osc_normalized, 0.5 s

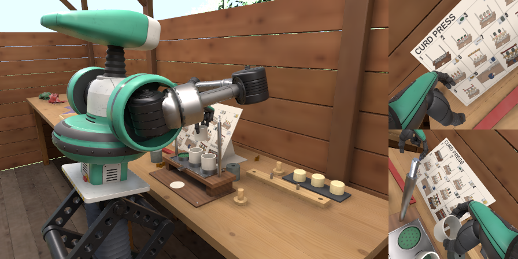R 448 104 206, 1 0 -100, 89 46 1, 51, tips 14 13 124, 24 79 125, 6 78 125, -10 43 56, -22 42 51. L 513 462 152, 0 0 -100, -99 14 0, 69, tips 15 -5 125, 23 -89 125, 6 -89 126, -10 -40 66, -22 -39 59. Base. Camera -267 -839 553, 56 78 -28, 81 -59 -3

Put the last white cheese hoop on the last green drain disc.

[-0.335, 0.191, -0.293, 0.007, 0.006, 0.043, 0.25, 0.000, 0.000, 0.000, 0.000, 0.000, 0.000, 0.000, 0.000, 0.000, 0.000, 0.000, 0.000, 0.000, 0.000, 0.000, 0.000, 0.000, 0.000, 0.000, 0.000, 0.000, -0.44, 0.000, 0.000, 0.000, 0.000, 0.000, 0.000, 0.000, 0.000, 0.000, 0.000, 0.000, 0.000, 0.000, 0.000, 0.000, 0.000, 0.000, 0.000]
